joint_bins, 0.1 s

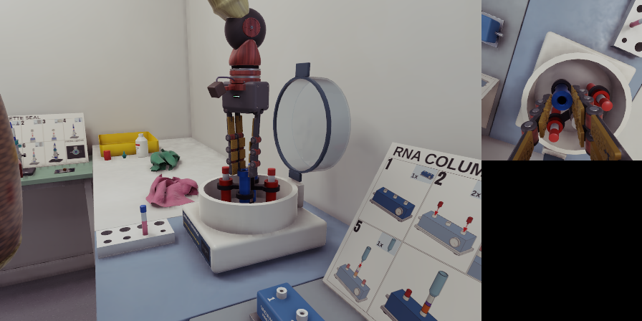R joints 23 33 40 75 0 32 -32, 591 -231 1022, 0 0 -100, -16 99 1, 32. Torso joints 485. Base. Camera 150 -755 1204, 61 75 -24, 77 -63 -1

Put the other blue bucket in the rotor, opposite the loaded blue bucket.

128 132 129 125 128 125 128 56 128 128 128 128
